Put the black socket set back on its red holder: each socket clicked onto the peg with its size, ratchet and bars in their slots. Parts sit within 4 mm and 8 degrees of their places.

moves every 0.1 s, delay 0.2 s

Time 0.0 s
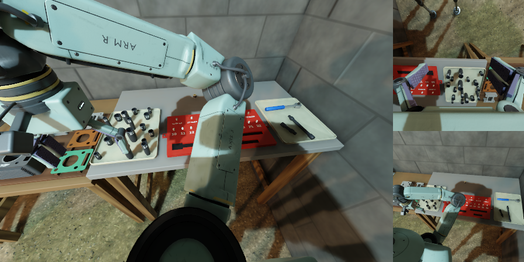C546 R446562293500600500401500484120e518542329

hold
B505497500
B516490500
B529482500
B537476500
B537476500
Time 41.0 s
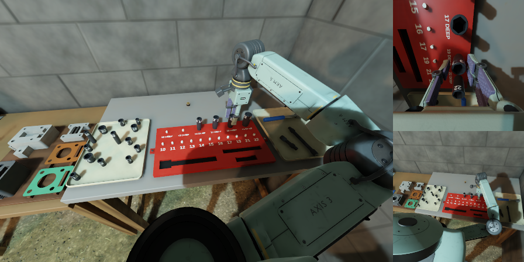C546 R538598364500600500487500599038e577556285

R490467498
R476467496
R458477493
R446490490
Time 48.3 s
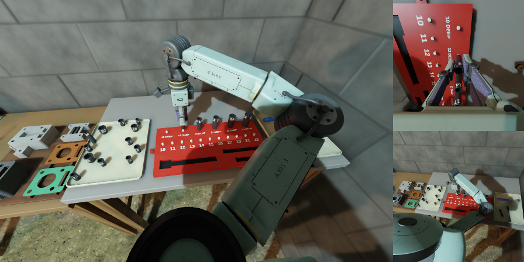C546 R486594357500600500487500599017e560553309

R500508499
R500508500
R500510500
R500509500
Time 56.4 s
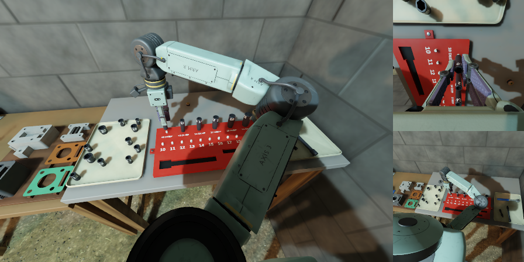C546 R468593354500600500486500599014e549548317

hold
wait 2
R500504500
R500507500
R500509500
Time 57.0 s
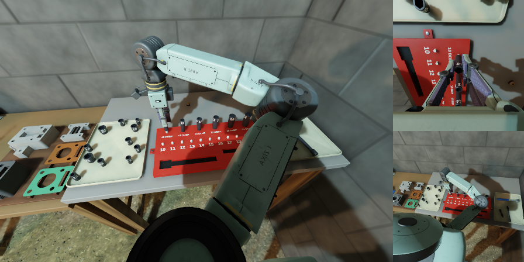C546 R468594354500600500487500599014e549549317

R499508500
R500509500
R500510500
R500509500500500500500
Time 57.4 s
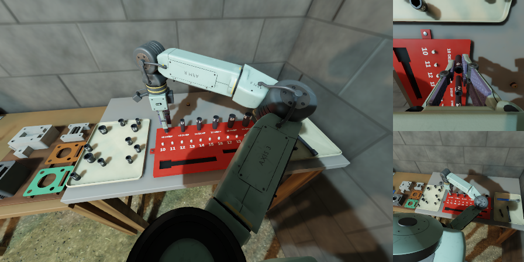C546 R468597354500600500487500599014e550550317

hold
hold
R500502501
R500499501
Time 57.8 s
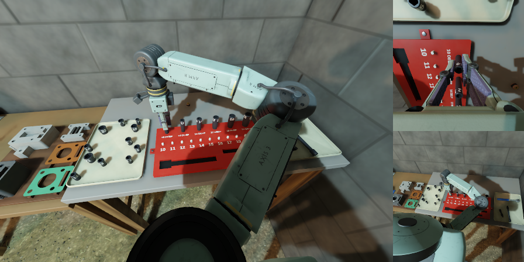C546 R468599354500600501487499599014e550551317

hold
hold
R500499500500500500522
hold
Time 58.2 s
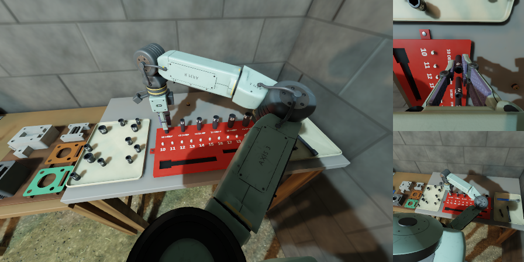C546 R468598354500600500487500599014e550550317

hold
hold
hold
hold
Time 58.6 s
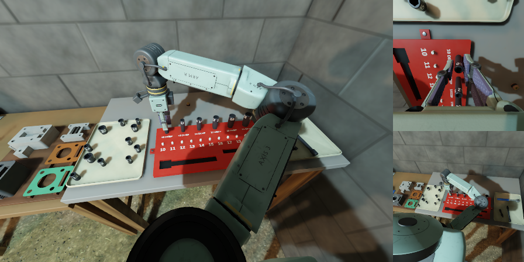C546 R468598354500600500487500599026e550550317

R500497500
R500491500
R499480499
R498469498
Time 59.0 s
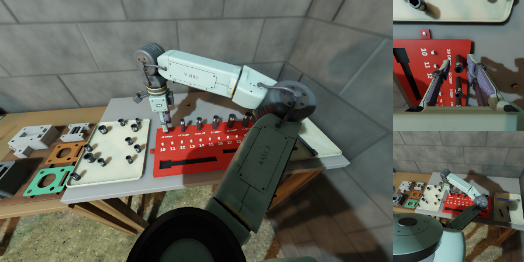C546 R468598354500600500487500599037e550550317

R488473490
R473491476
R462508466
R460516464
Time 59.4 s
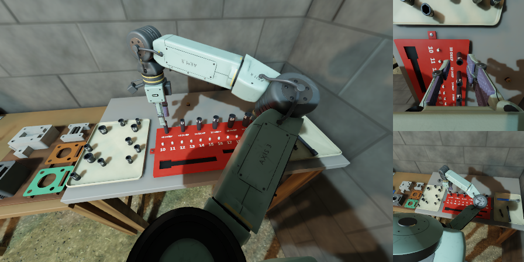C546 R465587351500600500487500599037e545544318

R463517466
R467517469e478501513
R477516479e484512514
R488516489500500501500e491518512
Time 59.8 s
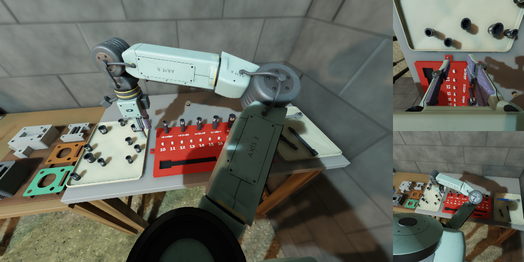C546 R450593338500600500487500599037e538542321

R496512497e498515507
Re500508503
hold
hold
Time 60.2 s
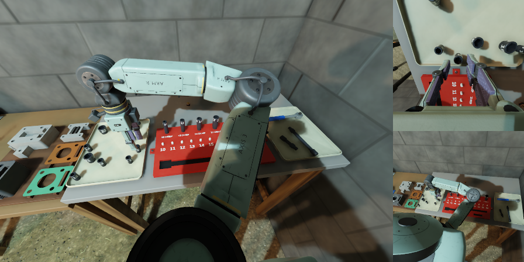C546 R444599332500600500487500599037e533548326

hold
hold
R500507500
R500515499
R500518499
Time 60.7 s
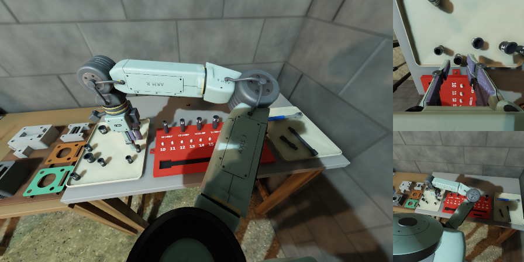C546 R444600332500600500487500599037e534548326

R500516500
R500510500
hold
R500500500
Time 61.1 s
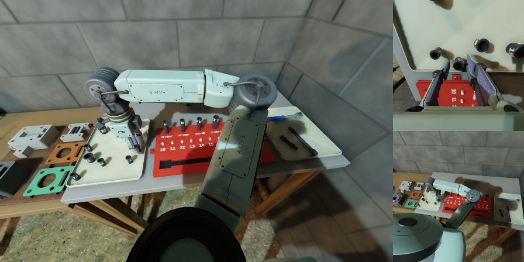C546 R444606332500600500487500599037e534551327

hold
hold
R500500500500500500464
hold
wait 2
